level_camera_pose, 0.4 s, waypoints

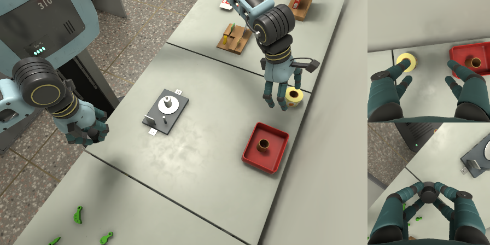R -277 516 237, 0 100 0, 95 0 31, 18, tips 20 -16 131, 19 18 132, -19 15 131, -19 -16 131. L 251 559 362, 35 90 -26, -59 0 -81, 70, tips 19 43 131, 19 -43 131, -19 -43 131, -19 43 131. Base. Camera 658, -7 89 45, 100 8 0
R431629309500600500595500531018t500500500i500500500m500500500r500500500 L563640340535590474441500419070t500500500i500500500m500500500r500500500 B500500500

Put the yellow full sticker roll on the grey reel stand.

R431629309500600500595500531003t499515493i500473487m500476487r500525487 L572647353536590474441500419070m500500499
